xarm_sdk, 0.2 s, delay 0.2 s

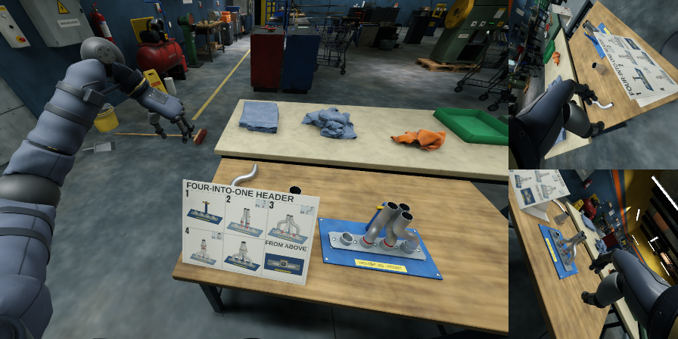R 262 -619 1053, 44 2 -90, 70 63 35, 48, tips 15 15 124, 24 78 126, 6 78 125, -10 41 66, -21 39 59. L 559 323 1152, 18 13 -97, -13 99 11, 44, tips 15 -17 124, 24 -76 126, 6 -76 125, -10 -40 66, -22 -39 60. Base. Head 10 42. Camera 133 14 1449, 73 13 -67, 17 -99 0
right.set_servo_cartesian([261.9, -618.5, 1053.0, 158.6, 15.3, 126.1])
right.set_gripper_position(426)
right.move_thumb(15.3, 15.2, 124.4)
right.move_index(23.6, 78.3, 125.7)
right.move_middle(6.3, 78.2, 125.5)
right.move_ring(-9.8, 40.6, 66.5)
right.move_little(-21.2, 39.0, 59.5)
left.set_servo_cartesian([559.2, 323.4, 1152.2, 173.7, 11.4, -173.6])
left.set_gripper_position(391)
left.move_thumb(14.8, -17.0, 124.2)
left.move_index(23.7, -76.4, 125.7)
left.move_middle(5.8, -75.8, 125.4)
left.move_ring(-9.6, -40.5, 65.6)
left.move_little(-21.6, -39.0, 59.9)
base.move(0.0, 0.0, 0.0)
head.move(9.9, 42.0)

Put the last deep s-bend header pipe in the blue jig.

right.set_servo_cartesian([262.2, -618.0, 1053.5, 158.6, 15.4, 126.1])
right.move_thumb(15.4, 14.9, 124.4)
right.move_index(23.6, 78.5, 125.7)
right.move_middle(6.2, 78.3, 125.4)
right.move_little(-20.9, 38.9, 59.5)
left.set_servo_cartesian([558.8, 323.5, 1152.3, 173.6, 11.5, -173.6])
left.set_gripper_position(392)
left.move_thumb(14.9, -16.8, 124.2)
left.move_index(23.8, -76.3, 125.6)
left.move_middle(5.9, -76.5, 125.5)
left.move_ring(-9.7, -40.5, 65.4)
left.move_little(-21.0, -38.8, 59.6)
base.move(0.0, 0.0, 14.6)
